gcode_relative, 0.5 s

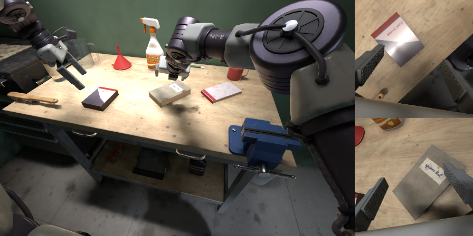R 712 189 1018, 63 33 -71, 26 -94 -21, 104. L 553 497 1055, 18 -29 -94, -84 -55 0, 104. Camera 135 22 1358, 69 16 -71, 23 -97 0

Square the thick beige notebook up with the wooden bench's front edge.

T1 G91 G1 X7.8 Y5.5 Z-37.0 A-7.8 B-4.2 C6.9 S104.0
